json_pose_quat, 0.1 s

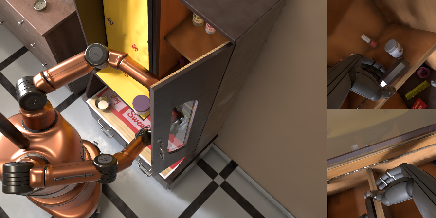R 678 121 917, 50 38 78, 85 -4 -52, 13, tips 12 27 104, 18 52 105, 3 52 105, -11 53 103. L 678 216 965, 7 -1 -100, -75 -66 -5, 36, tips 13 -15 104, 18 -63 106, 3 -63 105, -10 -64 102. Camera 537 -463 2425, 3 39 -92, 100 -1 3
{"right": {"position": [0.678, 0.121, 0.917], "rotation": [0.690, -0.328, 0.054, -0.643], "gripper": 0.013, "thumb": [0.012, 0.027, 0.104], "index": [0.018, 0.052, 0.105], "middle": [0.003, 0.052, 0.105], "ring": [-0.011, 0.053, 0.103]}, "left": {"position": [0.678, 0.216, 0.965], "rotation": [0.010, -0.911, 0.411, -0.036], "gripper": 0.036, "thumb": [0.013, -0.015, 0.104], "index": [0.018, -0.063, 0.106], "middle": [0.003, -0.063, 0.105], "ring": [-0.010, -0.064, 0.102]}}

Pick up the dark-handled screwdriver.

{"right": {"position": [0.678, 0.121, 0.918], "thumb": [0.012, 0.026, 0.105], "middle": [0.003, 0.052, 0.106]}, "left": {"position": [0.688, 0.203, 0.964], "rotation": [0.008, -0.910, 0.413, -0.031], "gripper": 0.037, "index": [0.018, -0.064, 0.106], "middle": [0.003, -0.064, 0.105]}}
